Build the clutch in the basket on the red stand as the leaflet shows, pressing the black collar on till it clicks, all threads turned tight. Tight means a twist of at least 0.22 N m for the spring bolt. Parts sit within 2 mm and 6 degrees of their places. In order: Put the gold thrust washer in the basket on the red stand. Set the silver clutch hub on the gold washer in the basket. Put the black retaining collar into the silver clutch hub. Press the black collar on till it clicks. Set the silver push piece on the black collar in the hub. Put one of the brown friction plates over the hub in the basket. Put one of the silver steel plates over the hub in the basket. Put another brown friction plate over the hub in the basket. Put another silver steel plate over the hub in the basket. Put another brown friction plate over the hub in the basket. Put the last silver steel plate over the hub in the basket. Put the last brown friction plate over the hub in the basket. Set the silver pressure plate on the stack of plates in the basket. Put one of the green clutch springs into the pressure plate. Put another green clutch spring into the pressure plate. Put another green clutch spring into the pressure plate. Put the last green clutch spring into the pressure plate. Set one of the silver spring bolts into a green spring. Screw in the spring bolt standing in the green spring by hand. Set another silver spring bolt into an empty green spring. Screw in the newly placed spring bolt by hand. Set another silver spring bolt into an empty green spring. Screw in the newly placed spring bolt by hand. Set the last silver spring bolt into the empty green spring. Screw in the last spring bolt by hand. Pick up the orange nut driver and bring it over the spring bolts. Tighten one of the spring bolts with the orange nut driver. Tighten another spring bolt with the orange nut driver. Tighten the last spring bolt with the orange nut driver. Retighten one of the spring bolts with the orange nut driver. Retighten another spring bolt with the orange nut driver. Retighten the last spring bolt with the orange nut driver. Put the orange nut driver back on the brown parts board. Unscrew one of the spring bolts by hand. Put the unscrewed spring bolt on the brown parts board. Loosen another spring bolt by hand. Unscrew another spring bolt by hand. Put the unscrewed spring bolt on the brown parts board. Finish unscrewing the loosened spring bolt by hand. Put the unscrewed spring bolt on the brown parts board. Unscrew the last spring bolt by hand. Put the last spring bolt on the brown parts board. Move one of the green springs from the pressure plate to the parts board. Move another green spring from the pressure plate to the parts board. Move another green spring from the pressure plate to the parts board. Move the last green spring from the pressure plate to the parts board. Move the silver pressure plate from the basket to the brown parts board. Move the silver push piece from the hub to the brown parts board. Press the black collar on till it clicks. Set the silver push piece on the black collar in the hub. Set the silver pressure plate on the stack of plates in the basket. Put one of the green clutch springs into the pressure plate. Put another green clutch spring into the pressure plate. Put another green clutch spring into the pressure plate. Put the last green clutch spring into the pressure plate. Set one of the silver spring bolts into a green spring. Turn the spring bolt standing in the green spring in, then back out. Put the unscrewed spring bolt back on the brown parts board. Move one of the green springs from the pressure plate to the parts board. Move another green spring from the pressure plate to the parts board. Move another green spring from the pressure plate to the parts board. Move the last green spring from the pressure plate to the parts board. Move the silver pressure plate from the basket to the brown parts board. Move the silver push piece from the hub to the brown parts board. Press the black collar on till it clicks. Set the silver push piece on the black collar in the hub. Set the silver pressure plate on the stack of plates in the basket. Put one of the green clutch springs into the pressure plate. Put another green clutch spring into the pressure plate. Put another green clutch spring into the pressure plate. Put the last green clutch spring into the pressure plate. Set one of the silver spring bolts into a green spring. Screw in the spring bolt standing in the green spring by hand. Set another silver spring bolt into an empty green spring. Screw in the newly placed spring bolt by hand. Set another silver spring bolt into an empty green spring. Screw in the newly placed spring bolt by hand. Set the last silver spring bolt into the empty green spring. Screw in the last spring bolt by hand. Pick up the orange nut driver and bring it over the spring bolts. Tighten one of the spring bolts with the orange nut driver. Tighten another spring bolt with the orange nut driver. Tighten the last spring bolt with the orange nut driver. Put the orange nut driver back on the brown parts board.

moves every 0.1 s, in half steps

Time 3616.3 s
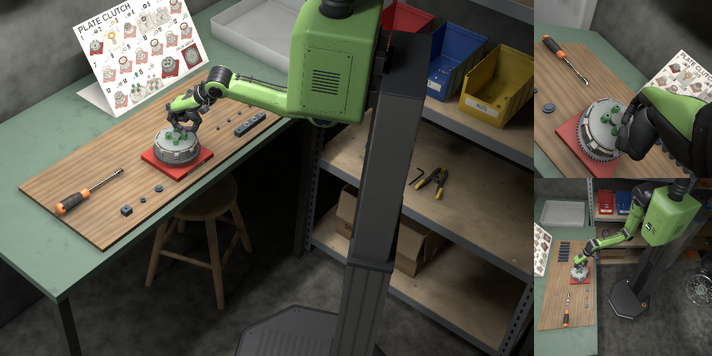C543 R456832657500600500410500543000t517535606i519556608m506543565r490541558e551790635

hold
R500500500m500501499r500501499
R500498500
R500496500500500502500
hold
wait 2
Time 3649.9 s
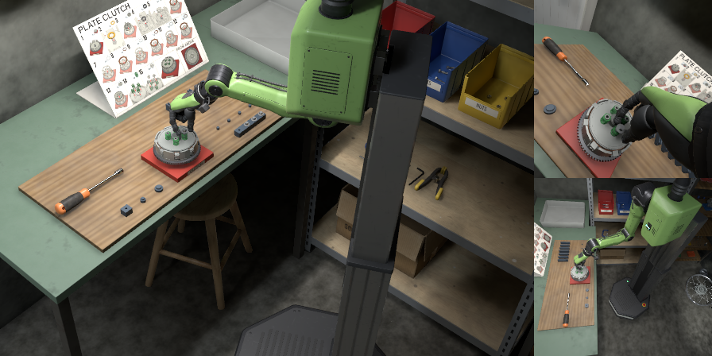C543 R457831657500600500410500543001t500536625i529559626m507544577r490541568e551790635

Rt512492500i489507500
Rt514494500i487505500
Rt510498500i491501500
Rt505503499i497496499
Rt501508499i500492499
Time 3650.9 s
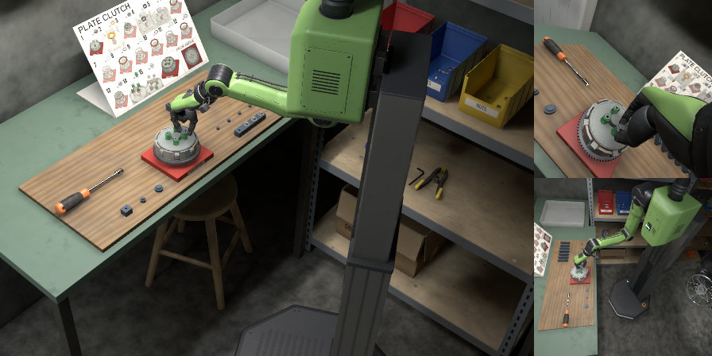C543 R457831657500600500410500543005t514532625i516562626m507544577r490541568e551790635

Rt496506498i503494498
Rt496507498i503494498
Ri504493498
Rt498507499
hold
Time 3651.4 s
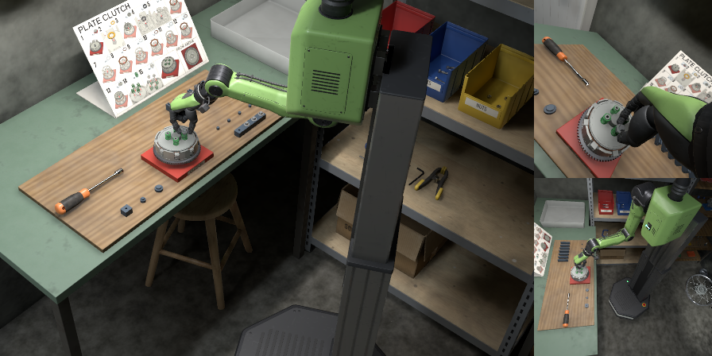C543 R457831657500600500410500543003t509534625i522560626m507544577r490541568e551790635

Rt497500500i502501500
Rt496497500i503503500
Rt497496500i502504500
Rt501496500i498504500
Rt506496500i494504500
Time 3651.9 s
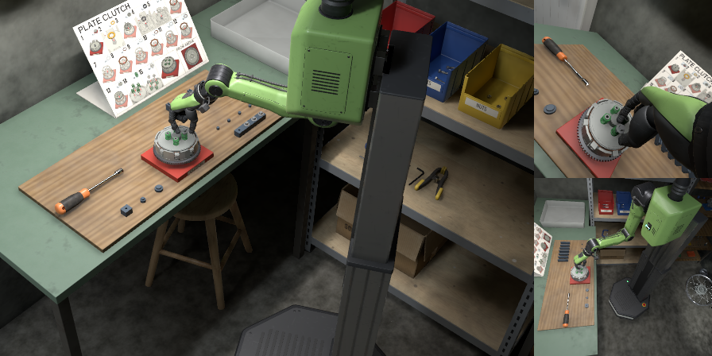C543 R457831657500600500410500543009t506530625i522565626m507544577r490541568e551790635

Rt509497500i491503500
Rt509499500i494500500
Rt505502500i497497500
Rt502506499i500493499
Rt501509499i501492499
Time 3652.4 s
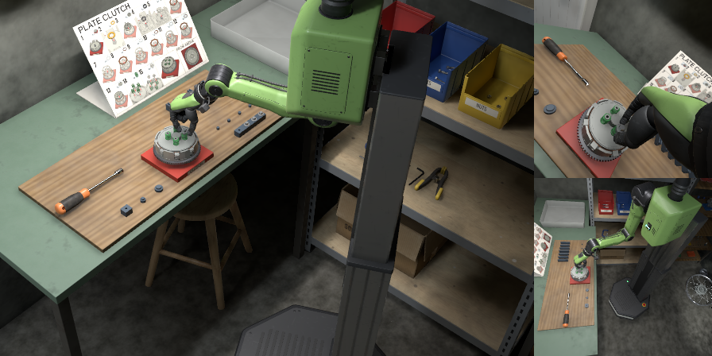C543 R457831657500600500410500543007t516531625i515562626m507544577r490541568e551790635

Rt499507499i501493499
hold
Rt498505499
hold
Rt498506499
Ri501495498
Ri502494498
Rt498506498
hold
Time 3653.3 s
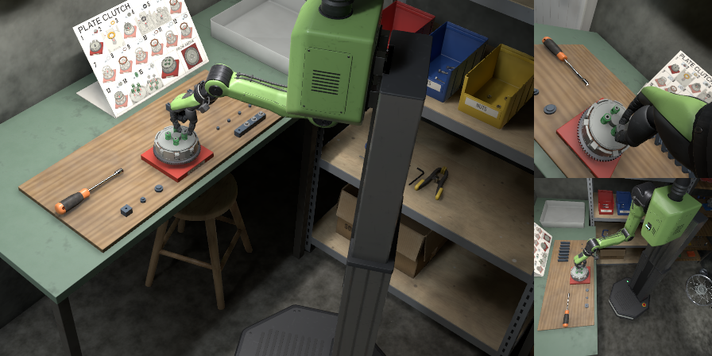C543 R457831657500600500410500543005t513533625i517561626m507544577r490541568e551790635

Rt499500499i501501500
Rt499496500i502504500
Rt499496500i502505500
Rt500496500i500503500
Rt502498500i498502500
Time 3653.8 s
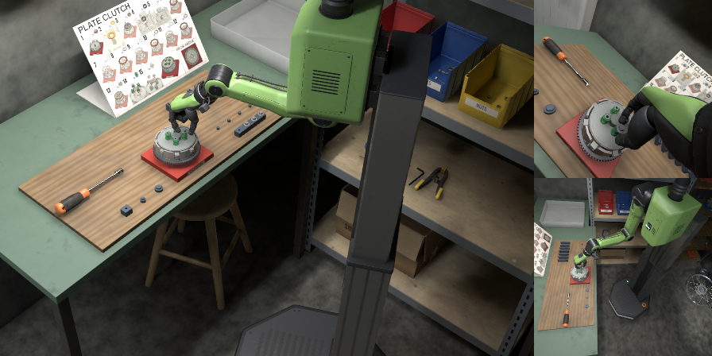C543 R457831657500600500410500543011t511529625i519566626m507544577r490541568e551790635

Rt503499500i496501500
Rt504500500
Rt503502500i499498500
Rt501505500i500494500
Rt500508499i501491499
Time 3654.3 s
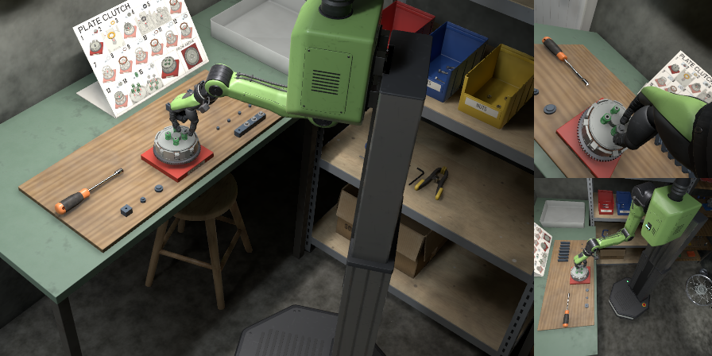C543 R457831657500600500410500543010t516530625i515565626m507544577r490541568e551790635

Rt499508499i501492499
hold
hold
Rt499505499
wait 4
Rt499506498
Rt499500500i501500500
Rt499498500i500502500
Rt499495500i500505500
Rt500496500
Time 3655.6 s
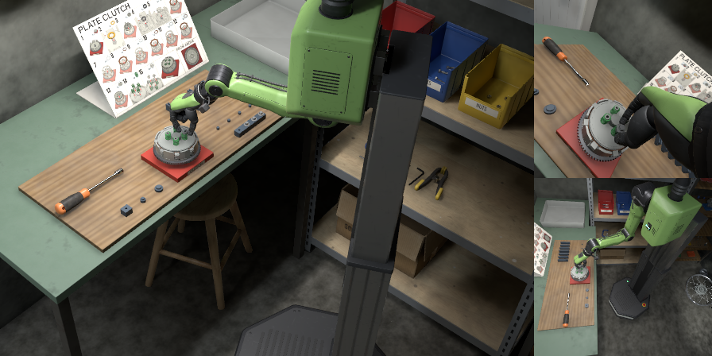C543 R457831657500600500410500543010t513529625i516565626m507544577r490541568e551790635

Rt501497500
Rt502499500i499501500
Rt502500500
Rt501502500i499499500
Rt501504499i500496499
Rt501507499i501493499
Rt500508499i501491499
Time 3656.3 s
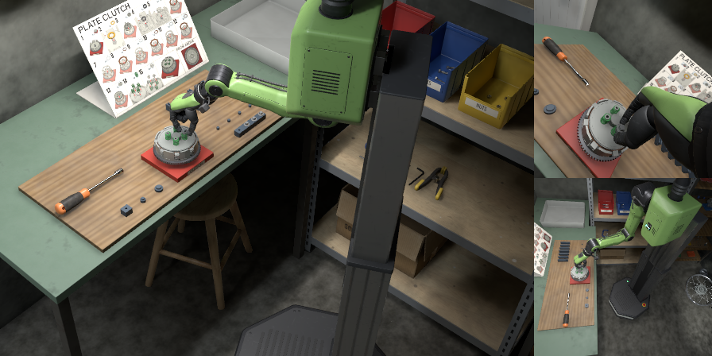C543 R457831657500600500410500543007t516532624i515562625m507544577r490541568e551790635

Rt499507499
hold
hold
hold
Rt499505499
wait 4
Rt501504499i501496499
Rt501500499i500501499
Rt500496500i500505500
Rt500496500
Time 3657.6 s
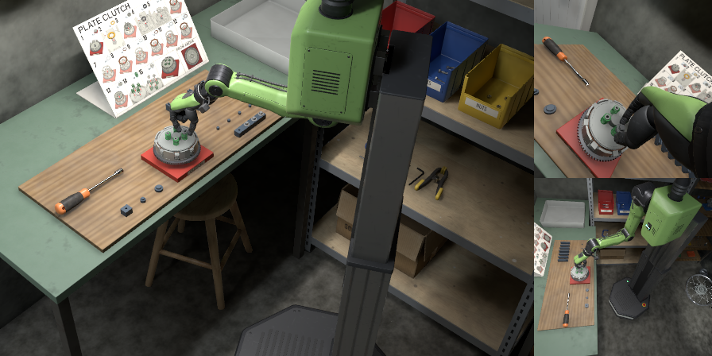C543 R457831657500600500410500543009t515530625i515564626m507544577r490541568e551790635

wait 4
Rm500500499
Ri500500499m500499498r500499498
hold
Rt501502500i500498500
hold
R500498500
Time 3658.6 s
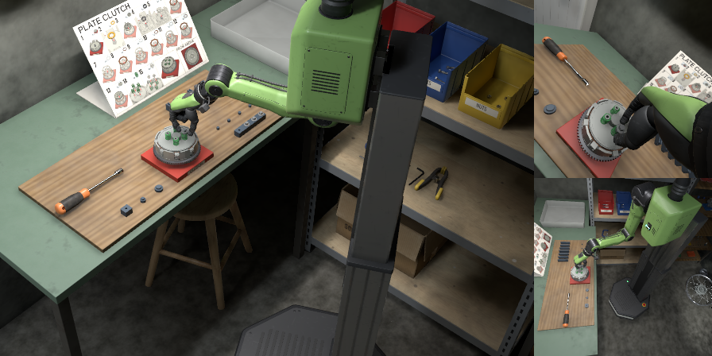C543 R457831657500600500410500543010t515529625i516565626m507543575r490540566e551790635

hold
Rt500506500i500494500
Ri500494500
Rt500506500i501493500
Rt500504498i501495498m500500499r500500499
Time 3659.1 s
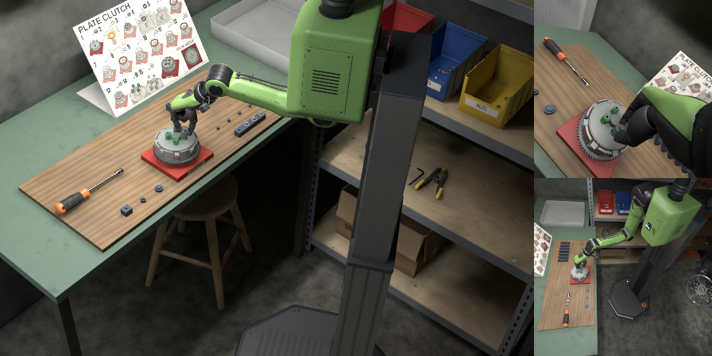C543 R457830657500600500410500543005t515532625i515562627m507543575r490540566e551790635

Rt500507497i501493497m500500497r500500497
Rt501507497
Rm500500497r501500497
Rm500500497r501500497
hold
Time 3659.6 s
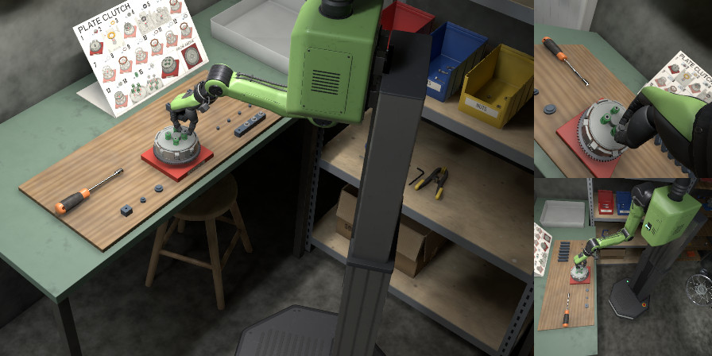C543 R457831657500600500410500543005t515532624i515561626m507544570r490540562e551790635

R500500500m500500497r500501498
hold
Rm500500497r499501498
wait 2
R500498500
R500496500
hold
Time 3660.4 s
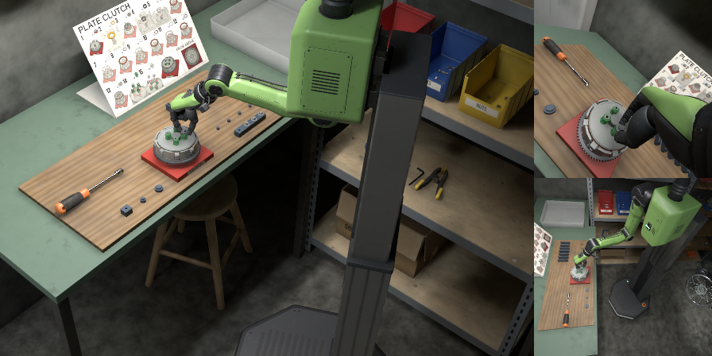C543 R457830657500600500410500543005t515532624i515561626m507544566r489541559e551790635

R500496500502500502500
R500496500
hold
R500498500500500500500
hold
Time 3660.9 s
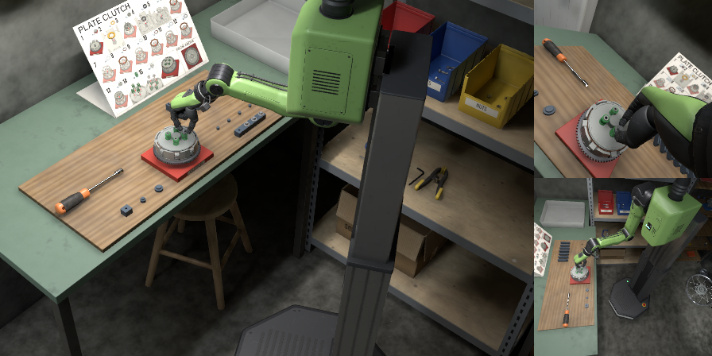C543 R457829657499600500409499542002t515534624i516559625m507544566r489541559e552790635

R500502500
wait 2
Rt500502500i500498500
Rt500499500i500499500
Rt500498500i500502500
Rt500497500i500503500
Rt500498500
hold
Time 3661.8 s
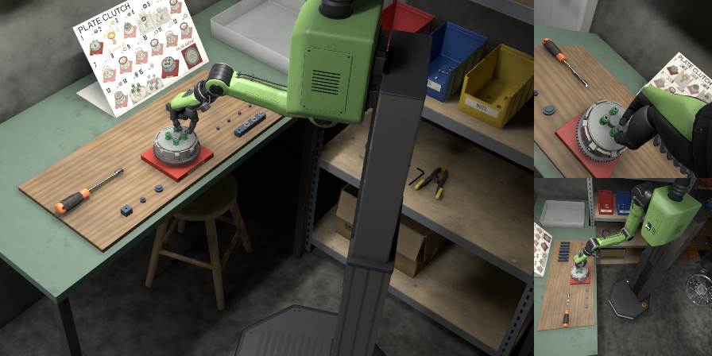C543 R457830657499600500409499543006t515531624i516562625m507544566r489541559e552790635

R500502500
R500504500500500498500
R500504500
hold
hold
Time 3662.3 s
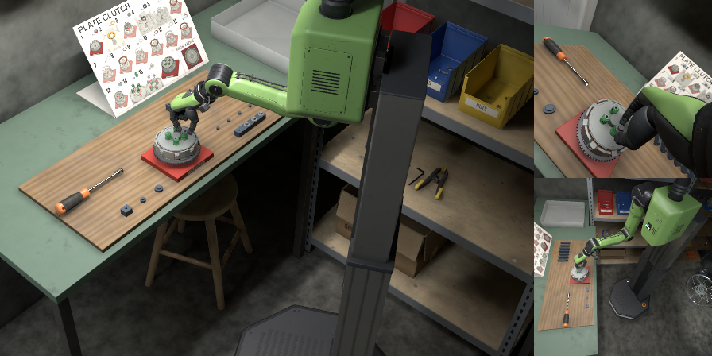C543 R457830657500600500409500542007t515531624i516562625m507544566r489541559e551790635

Ri500499499
hold
Rt501501500
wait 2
Rt500502500m499500507r501499506
Rt500503500m499500505r501499504
Ri500498500m500500502r500500502
Rt500503499
Ri500497499m500500498r500501498
Rt500503499
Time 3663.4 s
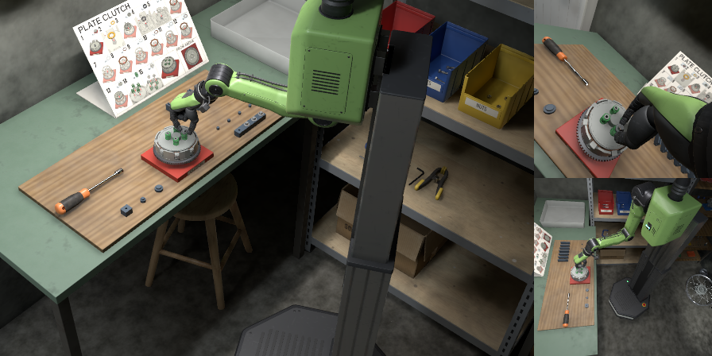C543 R457830657500600500409500542006t515532624i516562625m506543569r490541561e551790635

Ri500497499
hold
Rm500500499
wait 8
Rt500501499i500499499m500500501r500500501
Rt500496500i500504500m500500503r500500502
Rt500495500i500505500r500500503
Rm500500503r500500503
Rt501498500i499502500m500500502
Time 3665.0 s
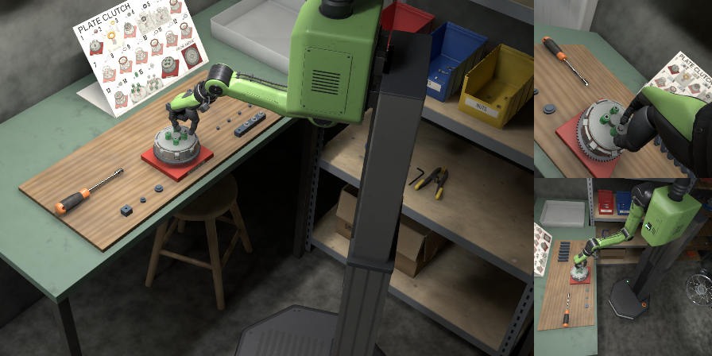C543 R457830657500600500409500542013t515527624i515567624m506543572r490541565e551790635

Rm500500502r500500502
Rt502501500i500499500m500501502
Rt501504500i500496500r500500502
Rt501507499i501493499
Rt500509499i501491499m500500501
Rt498507499
hold
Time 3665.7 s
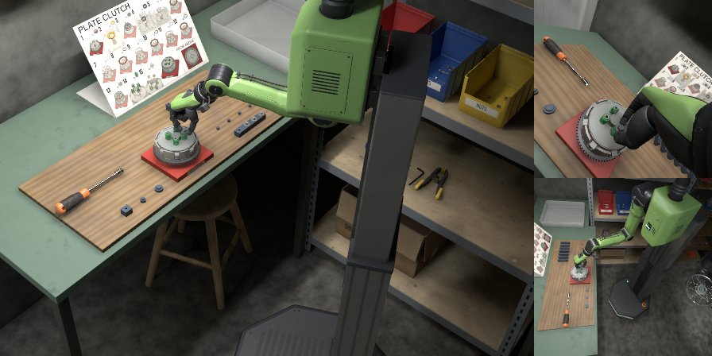C543 R457830657500600500409500542005t516532624i516561625m507544574r490541567e551790635

Rt497505499i502495499m500500501r500500501
Rt496506499i504494499
R500502500t495507499i505494498
Rt495508499i505493498
Rt496508499i504493498
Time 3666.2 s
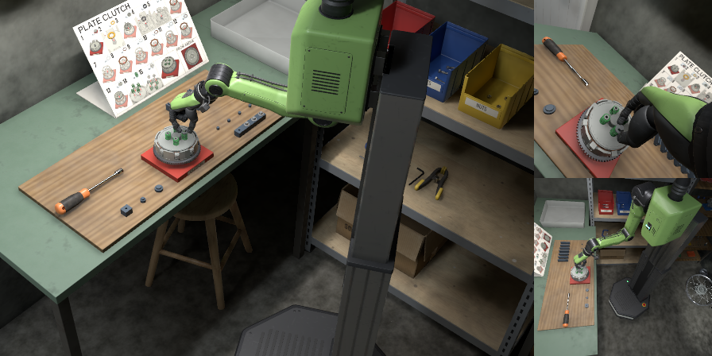C543 R457830657500600500409500543002t508534624i522560625m507544575r490541568e551790635

Rt497508499i503492499
Rt498508499
Rt497501500i503498500
Rt495498500i504501500
Rt496497500i504503500
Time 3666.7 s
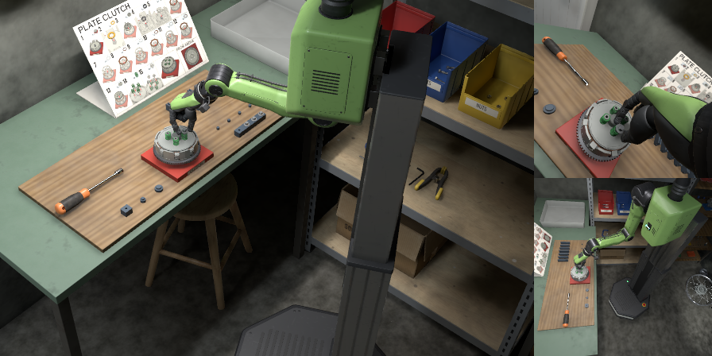C543 R457831657500600500409500543000t502536624i529558625m507544575r490541568e551790635

Rt500495500i499505500
Rt507493500i493507500
Rt513493500i488507500
Rt513495500i488504500
Rt509500499i493499499
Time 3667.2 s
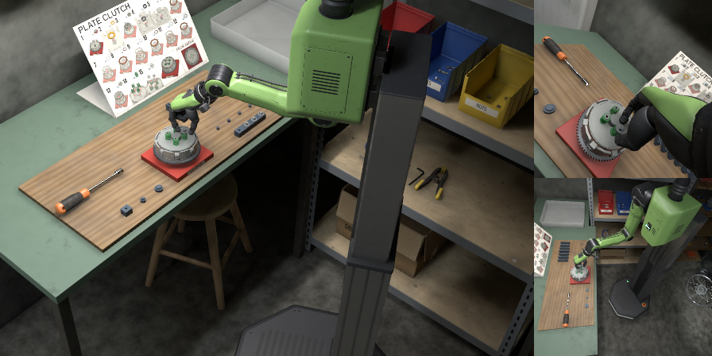C543 R457831657500600500409500542012t514528624i516567625m507544575r490541568e551790635

Rt504505499i498495499
Rt501508499i500492499
Rt499507499i501492499
Rt498505499
Rt498505499
Rt497506499i503494498
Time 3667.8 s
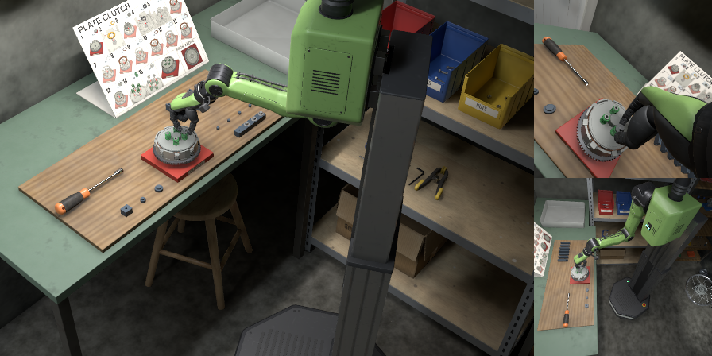C543 R457830657500600500409500542005t515532624i516561625m507544575r490541568e551790635

Rt495507499i504494498
Rt494508499i505493499
Rt496508499i505493499
Rt497508499i504492498
Rt499508499i503492498
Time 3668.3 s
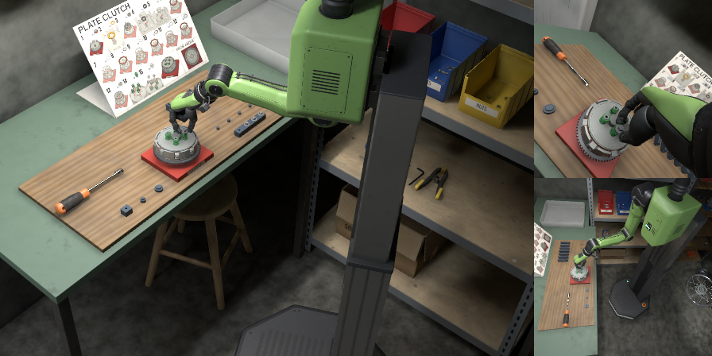C543 R457830657500600500409500543000t506537624i524559625m507544575r490541568e551790635

Rt497502500i503497500
Rt496499500i503500500
Rt495497500i504502500
Rt498496500i501503499
Rt504493500i496506500
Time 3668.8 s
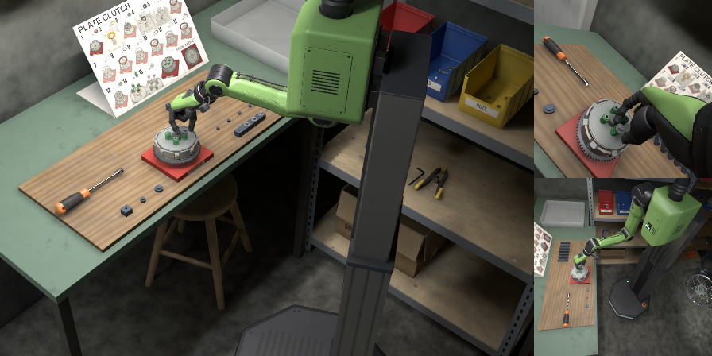C543 R457831657500600500409500542002t501535624i529560625m507544575r490541568e551790635

Rt511492500i489507500
Rt514494500i487506500
Rt511498500i491501500
Rt506503499i497496499
Rt502507499i500492499
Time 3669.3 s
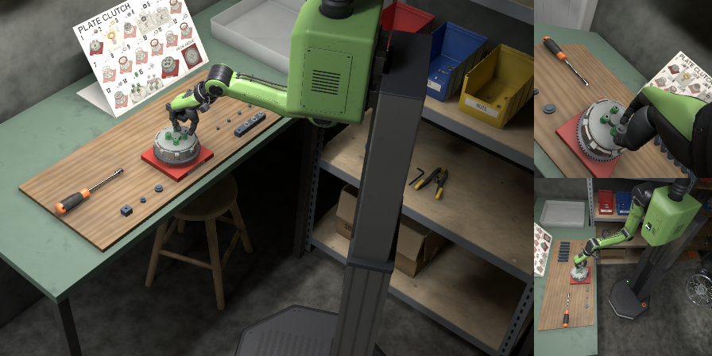C543 R457831657500600500409500542009t516530624i516564624m507544575r490541568e551790635

Rt501508499i501492499
Rt499506499
Rt498506499i501495499
Rt496506499i502494499
Rt496506499i504494498
Rt495507499i505493498
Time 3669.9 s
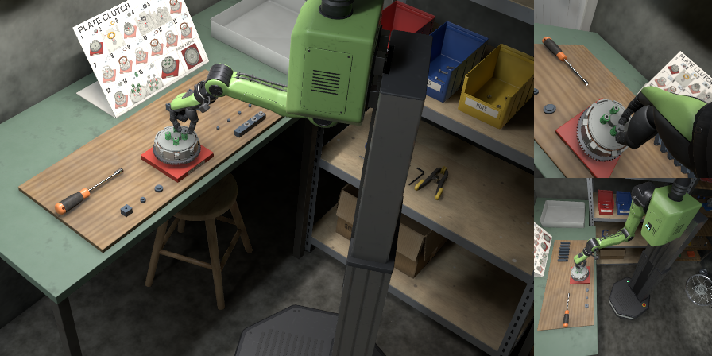C543 R457830657500600500409500542005t512533624i519561625m507544575r490541568e551790635

Rt496508499i505493498
Rt496509499i504492499
Rt497509499
Ri501492498
Rt497501499i503499499
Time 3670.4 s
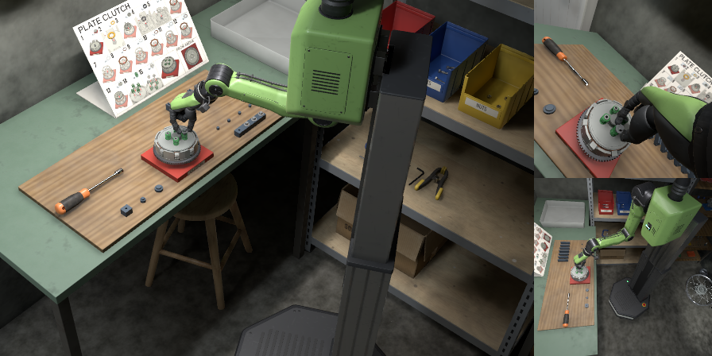C543 R457830657500600500409500543000t504538624i526558625m507544575r490541568e551790635

Rt495497499i504501499
Rt496496500i503503500
Rt501494500i498505500
Rt509493500i492507500
Rt514493500i487506500
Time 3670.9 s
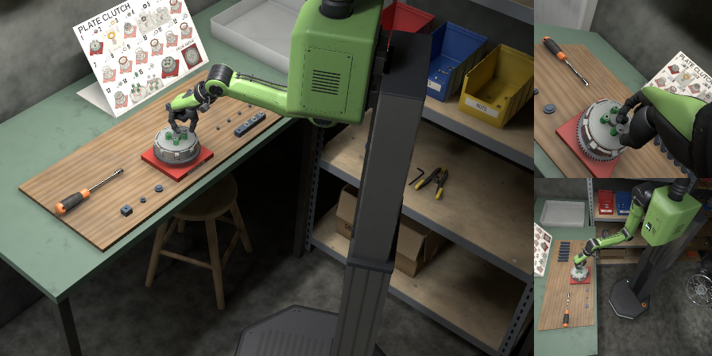C543 R457831657500600500409500542008t506531624i523564625m507544575r490541568e551790635

Rt513496500i490503500
Rt507501500i494499500
Rt503506499i499494499
Rt501508499i501492499
Rt499507499i501493499
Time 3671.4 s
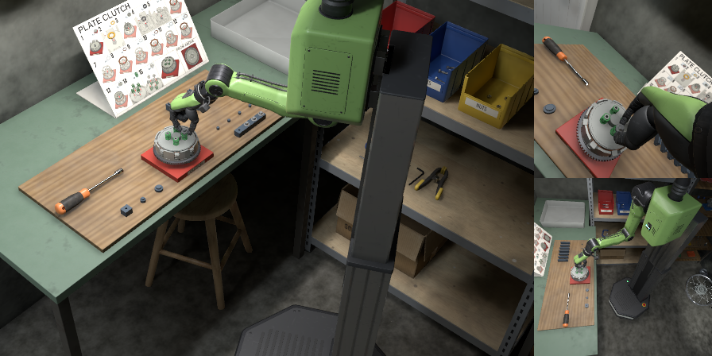C543 R457831657500600500409500542006t516532624i516562625m507544575r490541568e551790635

Rt498505499
Rt497505499i501495499
Rt496506499i503494499
Rt496507499i505494498
Rt496507499i505493498
Rt496508499i504492498
Rt497508499i503492498
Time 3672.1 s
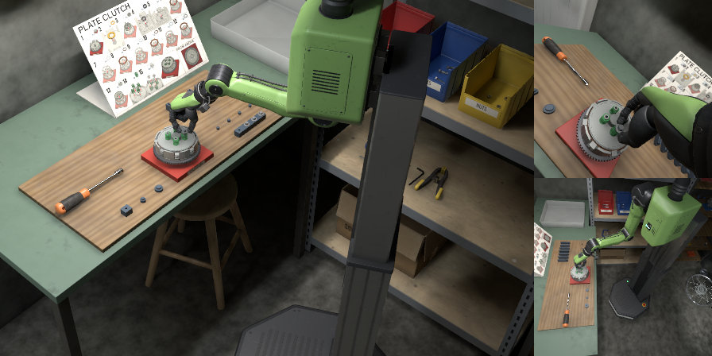C543 R457831657500600500409500543002t508535624i522560625m507544575r490541568e551790635

Rt498508499i502492498
Rt497501500i503498500
Rt496498500i504501500
Rt496497500i504502500
Rt499495500i501504500
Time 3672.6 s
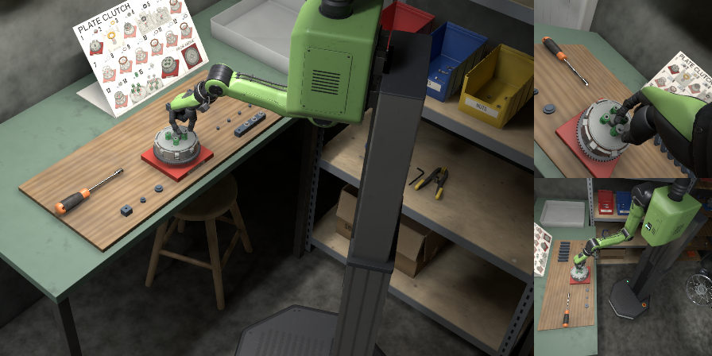C543 R457831657500600500409500542000t501536624i529559625m507544575r490541568e551790635

Rt506493500i495506500
Rt512492500i488507500
Rt514494500i487505500
Rt510499500i492500500
Rt504504499i497495499
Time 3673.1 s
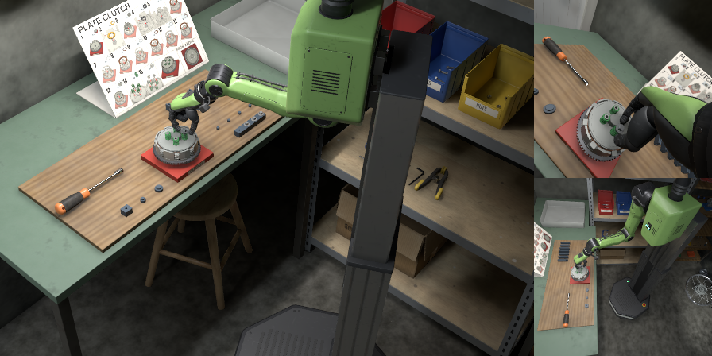C543 R457831657500600500409500542012t515528624i516566625m507544575r490541568e551790635

Rt501508499i500492499
Rt500508499i501492499
Rt499506499
Rt498505499
Rt497506499i503495498
Rt496506499i504494498
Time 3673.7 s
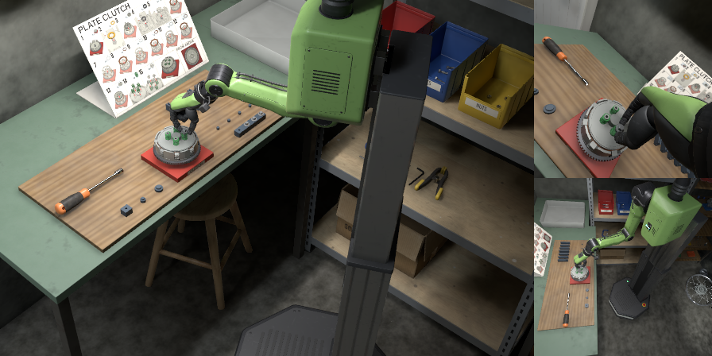C543 R457830657500600500409500542005t514532624i516561625m507544575r490541568e551790635

Rt495507499i505493498
Rt495508499i504493499
Rt496509499i504492499
Ri503492498
Rt499508499
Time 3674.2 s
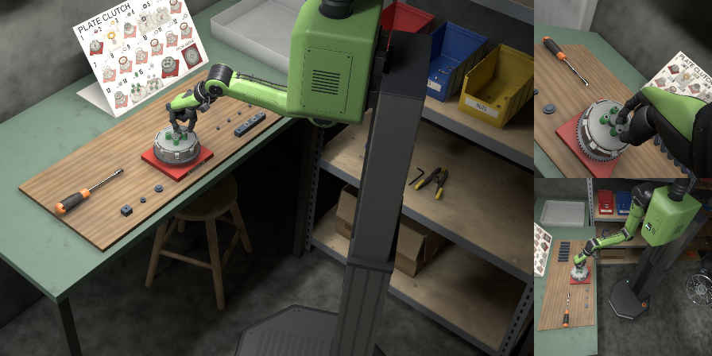C543 R457830657500600500409500543000t505537624i525558625m507544575r490541568e551790635

Rt496500500i503499500
Rt495497500i504502500
Rt497495500i503503500
Rt502493500i497506500
Rt510492500i491507500
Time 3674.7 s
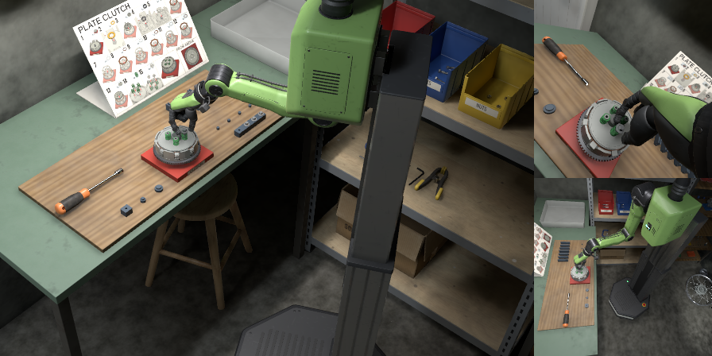C543 R457831657500600500409500542004t501534624i529561625m507544575r490541568e551790635

Rt514494500i487506500
Rt512497500i490502500
Rt507502499i495498499
Rt502506499i499493499
Rt501508499i501491499
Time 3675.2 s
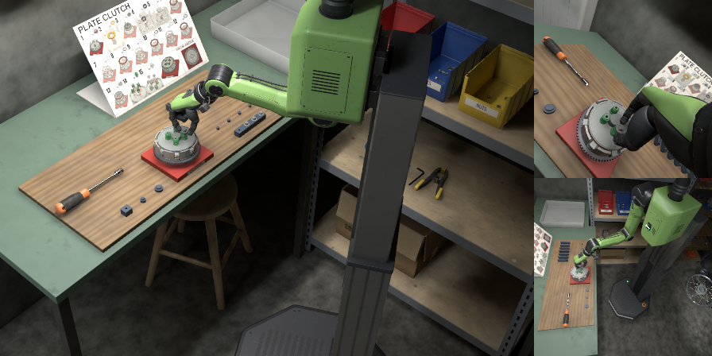C543 R457831657500600500409500542008t516531623i516563624m507544575r490541568e551790635

Rt499507499
Rt498506499
Rt497506499i502495498
Rt496506499i503494498
Rt496507499i505494498
Rt495508499i505493499
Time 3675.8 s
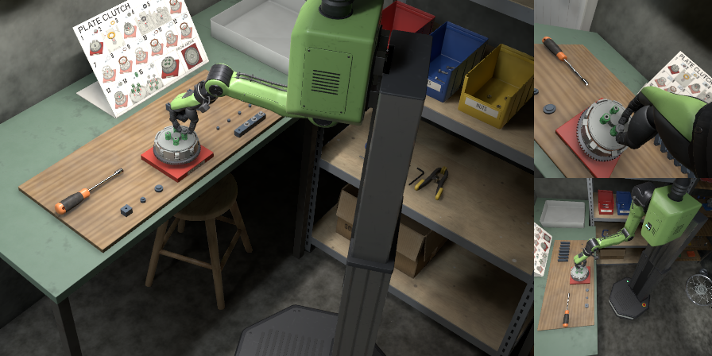C543 R457830657500600500409500543005t511533624i519561625m507544575r490541568e551790635

Rt496508499i504492499
Rt497509499i503492499
Ri502492498
Rt497501500i503498499
Rt496498500i504501499
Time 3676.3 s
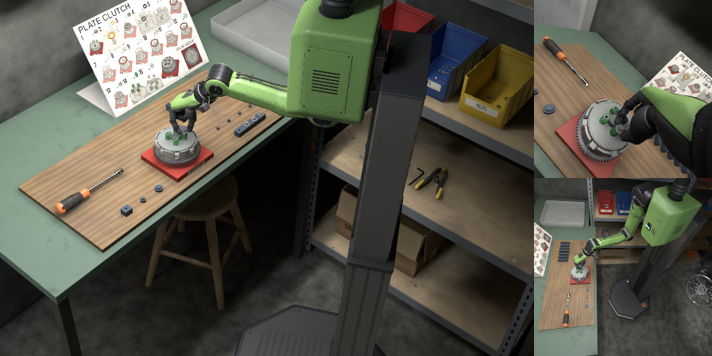C543 R457830657500600500409500543000t504538624i527557625m507544575r490541568e551790635

Rt496496500i504502500
Rt500494500i500505500
Rt507492500i493507500
Rt513493500i487507500
Rt513495500i488504500
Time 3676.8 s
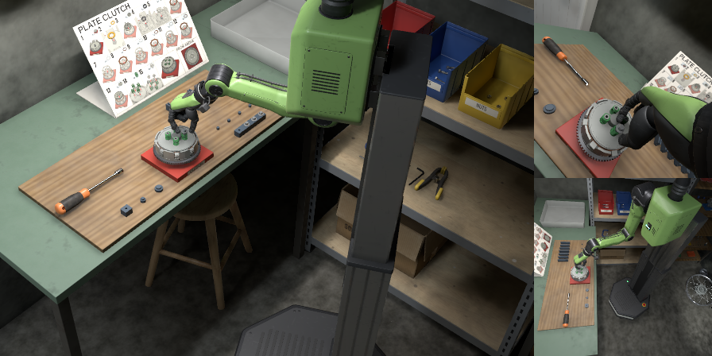C543 R457831657500600500409500542010t508530624i522565625m507544575r490541568e551790635

Rt508500500i493499500
Rt504505499i498495499
Rt501508499i500492499
Rt499508499i501492499
hold
